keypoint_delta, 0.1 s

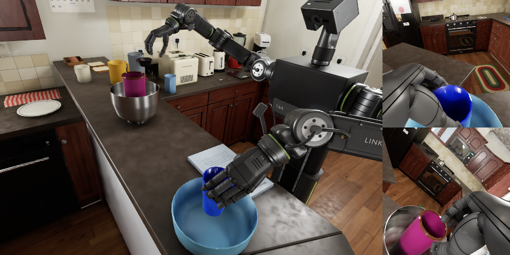R -132 204 903, -22 96 -18, -79 -29 -55, 32, tips 13 17 104, 17 61 105, 3 61 105, -10 62 102, -23 64 92. L 73 331 336, -45 82 36, 64 2 77, 63, tips 12 -1 106, 17 -76 106, 3 -76 106, -10 -73 102, -24 -87 86. Camera 1609, 3 52 85, 100 -5 0

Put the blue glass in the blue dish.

R500500500t501500500i500500500m501500500r500500500l500500500 L499511503494505482513503505t501482501i500512501m500510499r500500500
